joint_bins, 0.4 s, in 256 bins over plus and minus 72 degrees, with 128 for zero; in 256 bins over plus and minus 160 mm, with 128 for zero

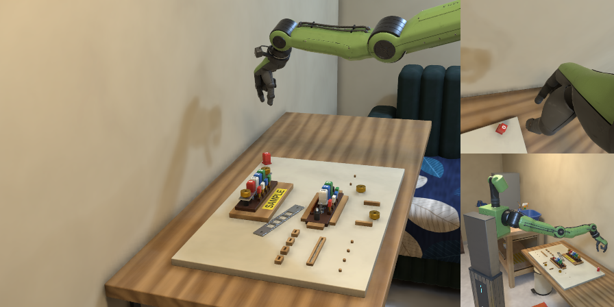R joints 55 43 33 -68 40, 563 -661 1039, -2 2 -100, 32 -95 -3, 17, tips 14 24 125, 15 70 125, 6 43 74, -10 40 66. Torso joints 805. Base. Camera 816 1016 1491, -8 -94 -34, -99 10 -5

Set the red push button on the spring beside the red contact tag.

128 128 128 128 128 47 128 128 128 128 128 128 128 128 128 128 128 128 96 128 128 128
